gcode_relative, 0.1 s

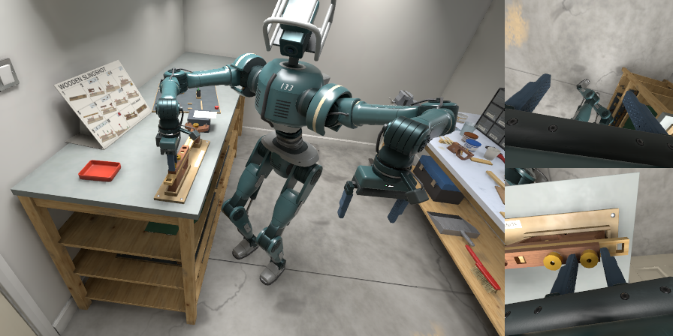R 516 -72 122, 0 0 -100, 64 77 0, 35. L 353 535 268, -1 0 -100, 71 -71 -1, 110. Base. Camera 883 642 690, -60 -55 -58, -72 68 10

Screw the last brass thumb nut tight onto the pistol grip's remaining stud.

T1 G91 G1 X0.0 Y0.0 Z0.0 A0.0 B0.0 C11.7 S35.1
